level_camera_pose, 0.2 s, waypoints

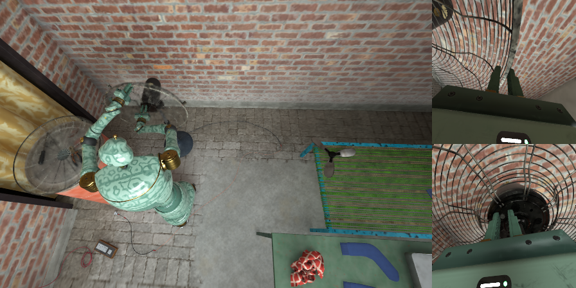R -653 1302 927, 4 -3 100, 100 2 -4, 18. L -632 1009 892, 39 -1 92, -3 -100 1, 16. Base. Camera 2359, -4 91 40, 100 4 0
R337825482504497600600502496018 L342752473539499592497400501016 B500500500

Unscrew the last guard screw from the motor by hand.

R337826482504497600588548498018 L342752473538498592497400499000
